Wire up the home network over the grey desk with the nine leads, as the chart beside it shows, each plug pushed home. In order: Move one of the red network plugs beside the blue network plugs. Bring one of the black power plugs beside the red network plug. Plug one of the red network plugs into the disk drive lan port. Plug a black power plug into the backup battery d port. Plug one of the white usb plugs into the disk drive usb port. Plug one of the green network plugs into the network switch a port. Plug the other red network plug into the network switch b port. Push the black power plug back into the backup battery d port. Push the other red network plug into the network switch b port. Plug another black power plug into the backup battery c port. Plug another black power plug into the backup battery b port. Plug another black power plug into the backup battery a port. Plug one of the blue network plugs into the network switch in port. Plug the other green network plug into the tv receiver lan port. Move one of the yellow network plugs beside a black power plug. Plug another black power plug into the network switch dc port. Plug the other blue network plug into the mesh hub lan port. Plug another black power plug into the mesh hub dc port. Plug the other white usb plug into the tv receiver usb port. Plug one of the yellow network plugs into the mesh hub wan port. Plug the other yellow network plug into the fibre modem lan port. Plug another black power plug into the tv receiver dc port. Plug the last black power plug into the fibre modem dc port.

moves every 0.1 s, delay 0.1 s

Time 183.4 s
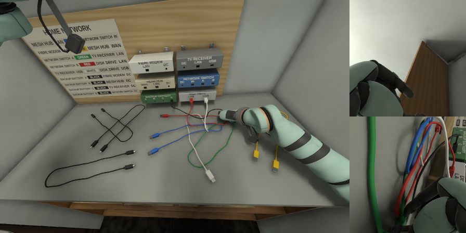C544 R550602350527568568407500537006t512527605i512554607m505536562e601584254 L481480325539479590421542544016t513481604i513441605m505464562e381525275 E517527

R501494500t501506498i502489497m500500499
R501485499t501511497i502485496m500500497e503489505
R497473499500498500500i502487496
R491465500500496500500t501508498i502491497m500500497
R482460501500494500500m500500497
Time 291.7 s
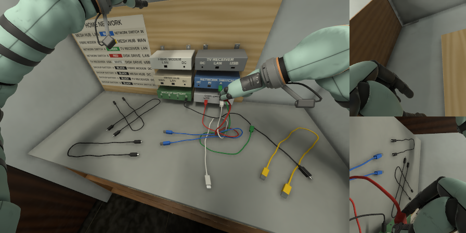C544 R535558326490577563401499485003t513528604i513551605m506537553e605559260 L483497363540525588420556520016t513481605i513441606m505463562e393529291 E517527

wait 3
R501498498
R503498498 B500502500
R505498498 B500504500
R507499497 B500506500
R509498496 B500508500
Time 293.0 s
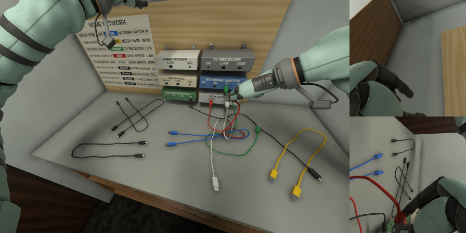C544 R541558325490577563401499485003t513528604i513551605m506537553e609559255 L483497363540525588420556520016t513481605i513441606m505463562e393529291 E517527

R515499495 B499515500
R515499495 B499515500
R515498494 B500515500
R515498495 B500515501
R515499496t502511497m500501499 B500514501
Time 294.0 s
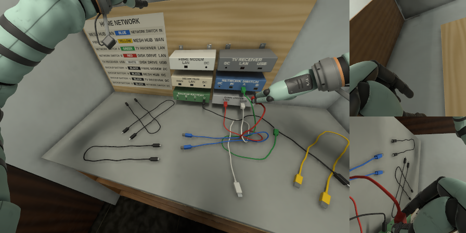C544 R557558321490577563401499485003t513529605i513551605m506538552e617559246 L483497363540525588420556520016t513481605i513441606m505463562e393529291 E517527

R505499497 B500504500
hold
hold
hold
hold
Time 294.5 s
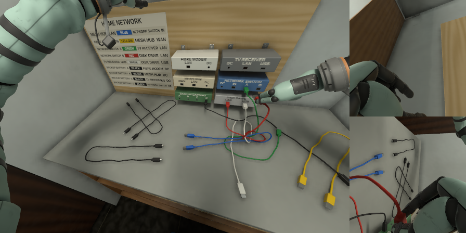C544 R559558320490577563401499485003t513529605i513551605m506538552e618559244 L483497363540525588420556520016t513481605i513441606m505463562e393529291 E517527

R503499502500504500500
R507500505501509500500
R510501507501513500500
R512502509501516500500
R514502511501517500500
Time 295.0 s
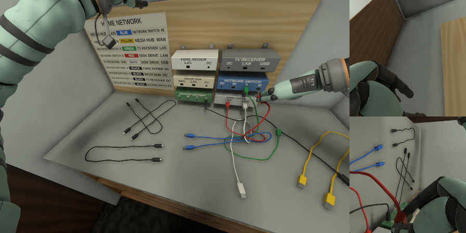C544 R562559322498577564400499497003t513529605i513551605m506538552e618559243 L483497363540525588420556520016t513481605i513441606m505463562e393529291 E517527

R514503511501517499500
R512507514501514499500
R510509516501511500500
R508511516501506500500
R506511514
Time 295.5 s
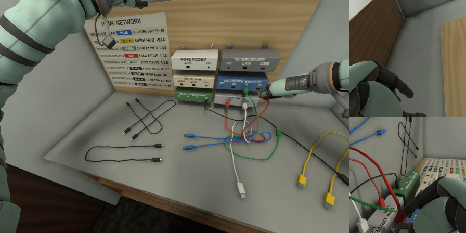C544 R569562331516576563403500525003t513529605i513551605m506538552e618560243 L483497363540525588420556520016t513481605i513441606m505463562e392529291 E517527

R503510511
R502507509
R502503504
R500500500
hold
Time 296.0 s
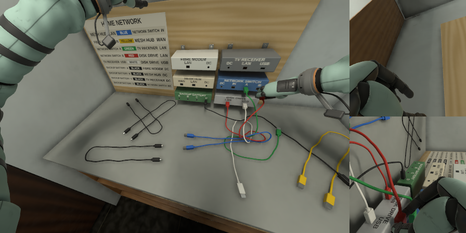C544 R572568337517576563404500526003t513529605i513551605m506538552e616563245 L483497363540525588420556520016t513481605i513441606m505463562e392529291 E517527

hold
hold
hold
R499498499
R499498500
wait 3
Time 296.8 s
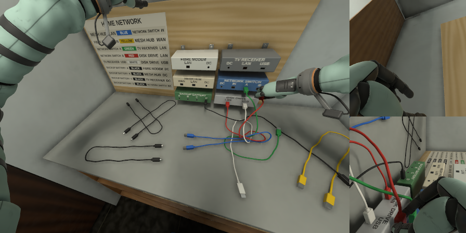C544 R571568337517575563404500526003t513529605i513551605m506538552e616563246 L483497363540525588420556520016t513481605i513441606m505463562e392529291 E517527

R501498502501500499500
R503499506503498499500
R503499507504497499500
R503499506504498499500
R503498506
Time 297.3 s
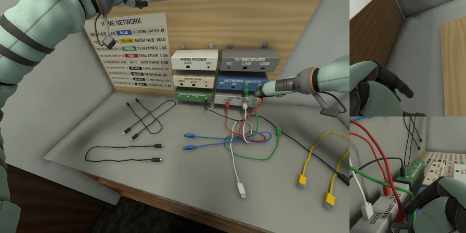C544 R572568340516572567403500524003t514529605i513551605m506538552e615563247 L483497363540525588420556520016t513481605i513441606m505463562e392529291 E517527

R502498505
R501498504
R501498502
R501498501
R501498502
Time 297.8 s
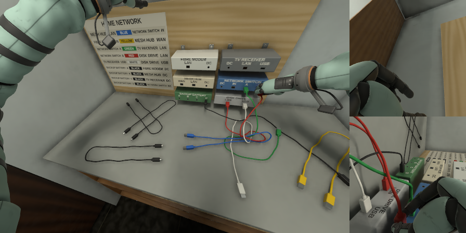C544 R573568343516572568403500523003t514529605i513551605m506538552e614563248 L483497363540525588420556520016t513481605i513441606m505463562e392529291 E517527

R501499502
R500498501
R500498501t499511496
hold
hold
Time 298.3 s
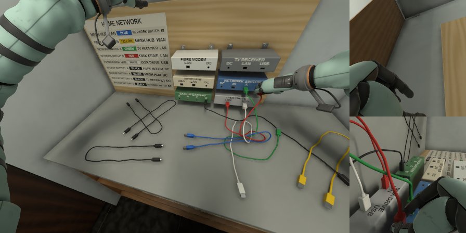C544 R573568344516572568403500523003t514529604i513551605m506538552e614563249 L483497363540525588420556520016t513481605i513441606m505463562e393529291 E517527

R501499501t499513495i502487495m500500501
R502499502t501522490i504478490
R502499503t502528486i505472486
R502499503
R502500503i506472485
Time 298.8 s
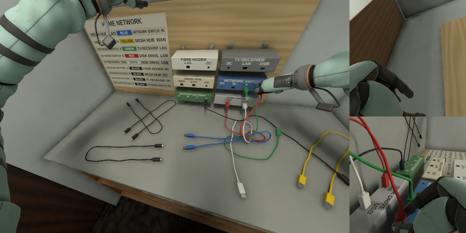C544 R574568345516572568403500523002t514530604i513551605m506538553e614563250 L483497363540525588420556520016t513481605i513441606m505463562e393529291 E517527

R502500503
R502499504
R503499504
R503500504
hold
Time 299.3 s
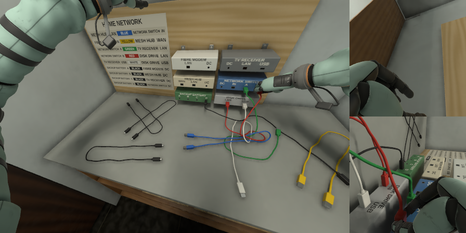C544 R575568346516572568403500523001t515531604i513551605m506538553e613563251 L483497363540525588420556520016t513481605i513441606m505463562e393529292 E517527

hold
R503501504t500527486i506470484m500500499
R503501505t500528485i506470483
R504501506
R504501506
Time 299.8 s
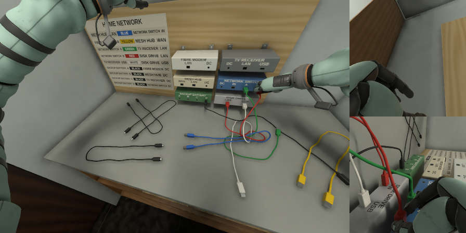C544 R575568347516572568403500523001t514531604i514551605m506538552e613563251 L483497363540525588420556520016t513481605i513441606m505463562e393529292 E517527

R503500505
R504500505
hold
R503501505
hold
Rt502529485
hold
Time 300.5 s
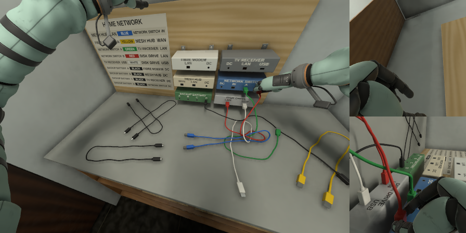C544 R575568348516572568403500523001t515531603i514551605m506538552e612563252 L483497363540525588420556520016t513481605i513441606m505463562e393529292 E517527

R502500502
R501500499
R500499497
R499498495
hold
hold
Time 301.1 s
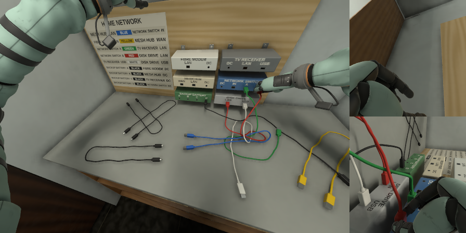C544 R574568346516572568403500523001t514530604i514551605m506538552e613563250 L483497363540526588420556520016t513481605i513441606m505463562e393529291 E517527

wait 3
Rt503523490i504476489
Rt501508497i501491497
Rt500499500i500501500
Rt500499500i500501500
Rt500499500i500501500
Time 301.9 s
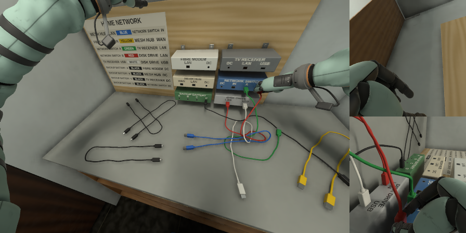C544 R574568346516571568403500523003t513529604i513552605m506538552e613563250 L482497363540525588420556520016t513481605i513441606m505463562e392529291 E517527

Rt500498500i500501500
R500499498t500493500i500505500m500500501
Rt500492500i500507499m500499505
Ri500505499m500500506
Ri500502500m500500505
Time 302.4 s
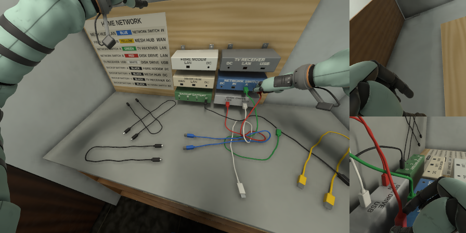C544 R574568346516572568403500523012t513523604i513557605m506537554e613563250 L483497363540525588420556520016t513481605i513441606m505463562e392529291 E517527

R500497498m500500505
R499491496
R498484492m500499503
R495479483
R493476476500501500500
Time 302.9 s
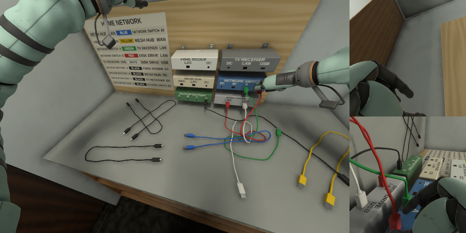C544 R574564344516572568403500523016t513520604i513560605m506537561e614561249 L483497363540525588420556520016t513481605i513441606m505463562e392529291 E517527

R494480478
R495486484
R498492492
R499497497
hold
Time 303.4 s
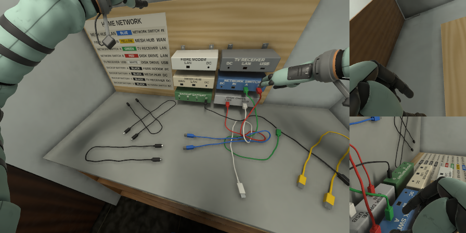C544 R571556335517571568403500524016t513520604i513560605m506536562e617557246 L483497363540525588420556520016t513481605i513441606m505463562e393529291 E517527

hold
R498489496500499503500
R495478493501498507500
R491467489502497511500
R488457486503496515500
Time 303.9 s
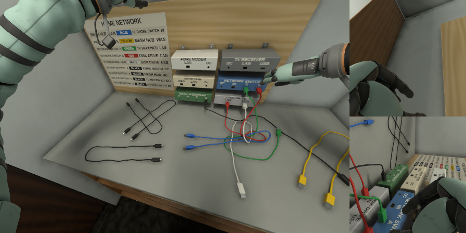C544 R570552334512572568403495523016t513520604i513560605m506536562e617556246 L483497363540525588420556520016t513481605i513441606m505463562e392529291 E517527

R486452485504495517500
R486451485505495517500
R486450485506495518500
R486450484506496518500
R485450484507496518500
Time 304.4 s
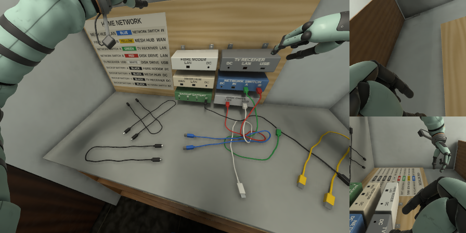C544 R562526326484566574408464513016t513520604i513560605m506536562e616555248 L483497363540525588420556520016t513481605i513441606m505463562e392529291 E517527

R485450484509496518500e488504515
R485451485510496517500e486505517
R485451485511496517500
R484452484512497517500
R484451484512497516500
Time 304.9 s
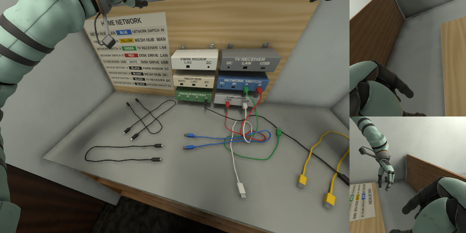C544 R553498318460544580424435498016t513520604i513560605m506536562e610554255 L483497363540525588420556520016t513481605i513441606m505463562e393529291 E517527

R484451484513497516500
R484451484515498516500
R484451484515498515500
R483452485516498514500
R483452485517498514500
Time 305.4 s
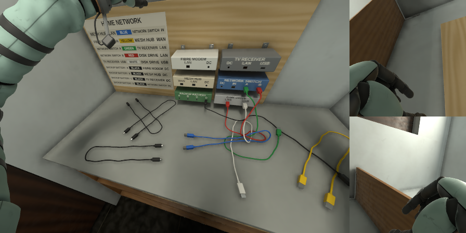C544 R544470310448510585447419477016t513520604i513560605m506536562e600551265 L483497363540525588420556520016t513481605i513441606m505463562e393529291 E517527

R483452484517498513500
R484454485517499512500
R486458487516500510500
R489468489513500508500
R493479492509500505500
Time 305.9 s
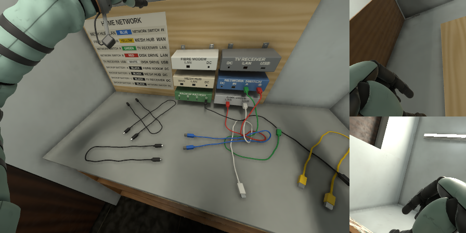C544 R535444302447473580466420451016t513520604i513560605m506536562e585543274 L483497363540525588420556520016t513481605i513441606m505463562e393529291 E517527

R497489496505500503500
hold
hold
hold
hold
hold
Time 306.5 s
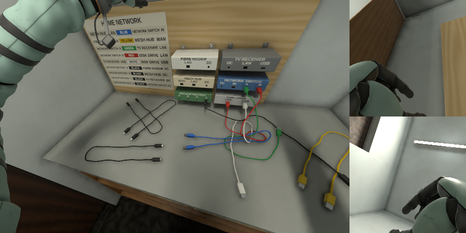C544 R533439301448464577470423444016t513520604i513560605m506536562e580541275 L483497363540525588420556520016t513481605i513441606m505463562e393529291 E517527

R501499497
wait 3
B500496500
B499484500
B499468500
B498457500
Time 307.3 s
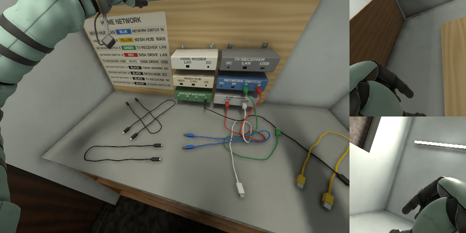C545 R533439301448464578470423444016t513520604i513560605m506536562e582541275 L483497363540525588420557520016t513481605i513441606m505463562e395529290 E517527

B498455500
B499461500
B499473501
hold
hold
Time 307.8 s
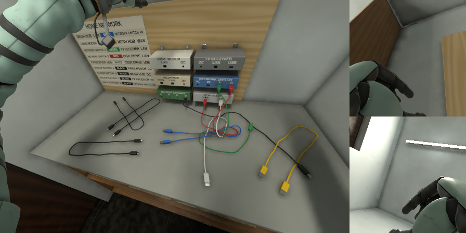C544 R534439301449463577471423444016t513520604i513560605m506536562e578541276 L482496363540525588419556520016t513481605i513441606m505463562e390529292 E517527

hold
hold
hold
hold
hold
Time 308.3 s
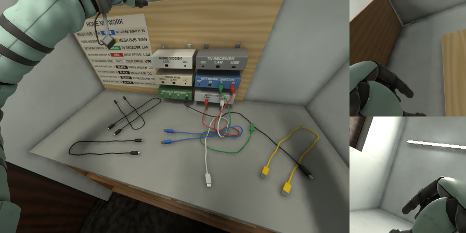C544 R533439301448464577470423444016t513520604i513560605m506536562e580541275 L483497363540525588420556520016t513481605i513441606m505463562e393529291 E517527

hold
L500509494498495502500
L503521487495489504500
L505533481492482506500
L506543479490476506500
